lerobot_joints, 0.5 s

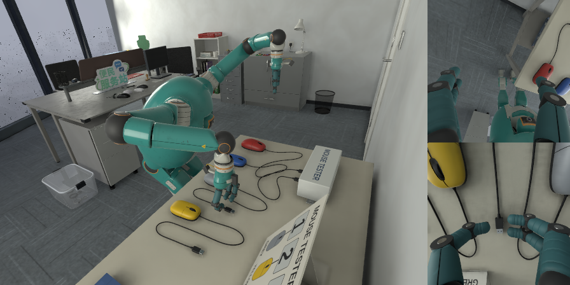R joints 114 126 -94 120 100 -79 -54, 349 -495 25, -2 -4 -100, 32 95 -4, 26, tips 0 -22 129, 12 21 131, -12 21 131. L joints 151 71 -90 98 -59 99 -30, 479 165 237, 0 0 -100, 0 -100 0, 126, tips 0 75 145, 12 -74 147, -12 -74 147. Torso joints 335. Base. Camera 506 -1055 589, -26 83 -48, 96 26 -8
{"right_j1.pos": 114.3, "right_j2.pos": 126.3, "right_j3.pos": -94.0, "right_j4.pos": 120.3, "right_j5.pos": 99.8, "right_j6.pos": -78.7, "right_j7.pos": -54.0, "right_grip.pos": 21, "right_thumb_x.pos": 0.0, "right_thumb_y.pos": -22.2, "right_thumb_z.pos": 129.5, "right_index_x.pos": 11.5, "right_index_y.pos": 21.4, "right_index_z.pos": 130.8, "right_middle_x.pos": -11.5, "right_middle_y.pos": 20.8, "right_middle_z.pos": 130.6, "left_j1.pos": 150.8, "left_j2.pos": 70.6, "left_j3.pos": -89.7, "left_j4.pos": 98.3, "left_j5.pos": -58.7, "left_j6.pos": 99.0, "left_j7.pos": -29.6, "left_grip.pos": 100, "left_thumb_x.pos": 0.0, "left_thumb_y.pos": 75.1, "left_thumb_z.pos": 145.4, "left_index_x.pos": 11.5, "left_index_y.pos": -74.0, "left_index_z.pos": 146.6, "left_middle_x.pos": -11.5, "left_middle_y.pos": -74.0, "left_middle_z.pos": 146.6, "t1.pos": 335.0, "forward.pos": 0.0, "left.pos": 0.0, "turn_left.pos": 0.0}

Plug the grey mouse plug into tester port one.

{"right_j1.pos": 112.0, "right_j2.pos": 124.9, "right_j3.pos": -96.6, "right_j4.pos": 120.3, "right_j5.pos": 97.8, "right_j6.pos": -73.9, "right_j7.pos": -53.3, "right_grip.pos": 21, "right_thumb_x.pos": 0.0, "right_thumb_y.pos": -22.4, "right_thumb_z.pos": 129.4, "right_index_x.pos": 11.5, "right_index_y.pos": 21.7, "right_index_z.pos": 130.8, "right_middle_x.pos": -11.5, "right_middle_y.pos": 21.1, "right_middle_z.pos": 130.5, "left_j1.pos": 150.8, "left_j2.pos": 70.6, "left_j3.pos": -89.7, "left_j4.pos": 98.3, "left_j5.pos": -58.7, "left_j6.pos": 99.0, "left_j7.pos": -29.6, "left_grip.pos": 100, "left_thumb_x.pos": 0.0, "left_thumb_y.pos": 75.1, "left_thumb_z.pos": 145.4, "left_index_x.pos": 11.5, "left_index_y.pos": -74.0, "left_index_z.pos": 146.6, "left_middle_x.pos": -11.5, "left_middle_y.pos": -74.0, "left_middle_z.pos": 146.6, "t1.pos": 335.0, "forward.pos": -0.1, "left.pos": 0.0, "turn_left.pos": 0.0}
